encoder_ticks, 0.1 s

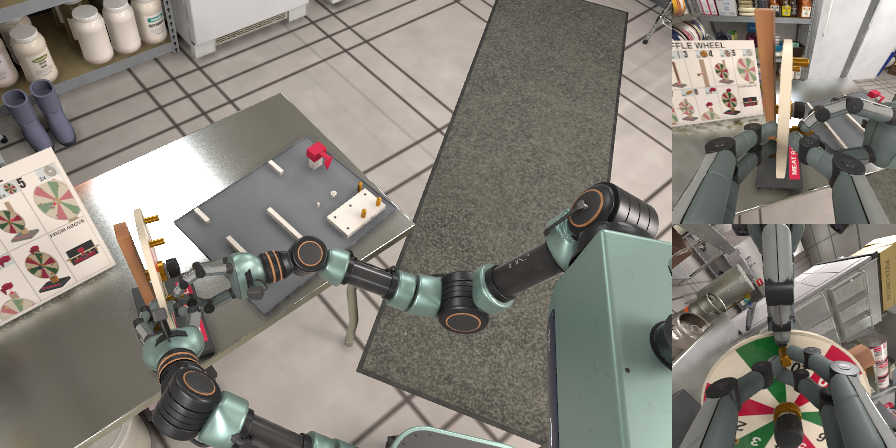R joints 23 -5 82 66 -36 -38, 730 -71 255, 82 57 3, 24 -40 88, 0, tips 0 -9 144, 12 10 147, -12 -2 142. L joints 47 -12 66 37 -70 41, 741 -29 269, 50 -72 -47, -82 -57 0, 9, tips 0 12 145, 12 -14 147, -12 -14 148. Torso joints 762. Base. Camera 438 333 1127, 6 -58 -81, -98 -20 8
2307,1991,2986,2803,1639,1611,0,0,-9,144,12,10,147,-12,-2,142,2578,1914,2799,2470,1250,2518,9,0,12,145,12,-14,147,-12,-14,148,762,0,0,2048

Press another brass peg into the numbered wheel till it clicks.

2307,1990,2983,2803,1640,1610,0,0,10,135,12,-14,134,-12,-9,138,2574,1914,2808,2472,1244,2519,13,0,15,145,12,-17,147,-12,-17,147,762,0,0,2048
